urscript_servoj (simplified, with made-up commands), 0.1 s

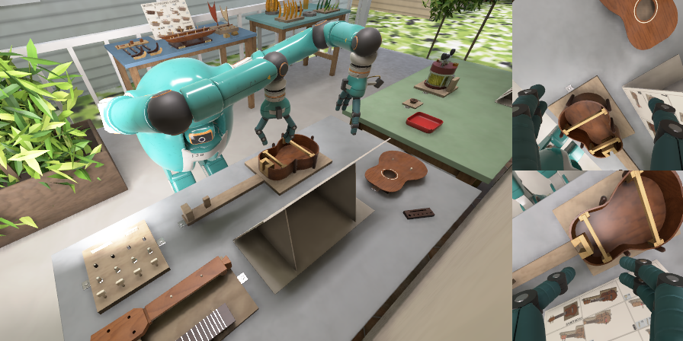R joints 139 23 -74 89 109 -90 32, 378 145 167, 2 4 -100, 41 91 4, 56, tips 0 -37 146, 12 36 147, -12 36 147. L joints 143 98 -98 101 -69 98 -3, 469 380 198, 0 0 -100, 82 -58 0, 126, tips 0 75 145, 12 -74 147, -12 -74 147. Torso joints 365. Base. Camera 882 -293 646, -60 42 -68, 60 80 -3
right: servoj([2.4180, 0.3981, -1.2884, 1.5536, 1.8984, -1.5734, 0.5556])
right: rq_move(142)
right: set_thumb([0.000, -0.037, 0.146])
right: set_index([0.012, 0.036, 0.147])
right: set_middle([-0.012, 0.036, 0.147])
left: servoj([2.4972, 1.7065, -1.7146, 1.7626, -1.1979, 1.7190, -0.0566])
left: rq_move(0)
left: set_thumb([0.000, 0.075, 0.145])
left: set_index([0.012, -0.074, 0.147])
left: set_middle([-0.012, -0.074, 0.147])
set_torso([0.365])
set_base([0.000, 0.000, 0.0000])

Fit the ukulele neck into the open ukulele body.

right: servoj([2.4195, 0.4193, -1.2771, 1.5626, 1.9062, -1.5872, 0.5316])
right: rq_move(141)
left: servoj([2.4978, 1.7060, -1.7144, 1.7633, -1.1977, 1.7193, -0.0552])
set_base([0.000, 0.000, -0.0002])
